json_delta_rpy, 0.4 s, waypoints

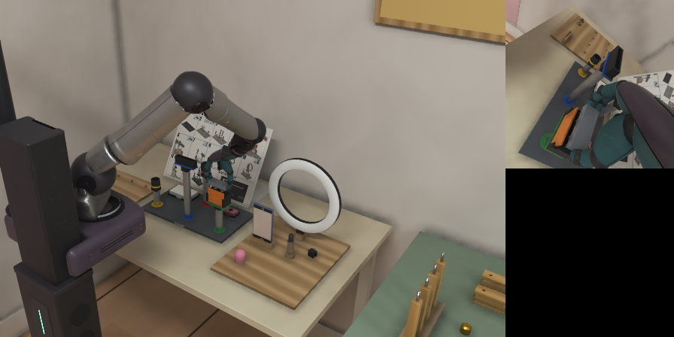R 470 -86 939, -1 1 -100, -2 100 1, 64, tips 15 7 125, 24 86 126, 6 86 125, -10 42 56, -22 42 51. Base. Camera -679 -1016 1781, 72 50 -47, 58 -81 2

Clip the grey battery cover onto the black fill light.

{"arm": {"position": {"x": -0.1, "y": 0.6, "z": -11.2}, "rotation": {"roll": -0.5, "pitch": 0.0, "yaw": 0.5}, "grip": 0.51, "thumb": {"thumb_x": 2.0, "thumb_y": 29.1, "thumb_z": -3.8}, "index": {"index_x": -0.9, "index_y": -15.4, "index_z": -0.9}, "middle": {"middle_x": -0.5, "middle_y": -15.4, "middle_z": -2.9}, "ring": {"ring_x": -0.2, "ring_y": 0.2, "ring_z": -0.1}, "little": {"little_x": 0.4, "little_y": 0.0, "little_z": -0.2}}, "base": {"forward": 0.1, "left": 0.0, "turn_left": 0.0}}
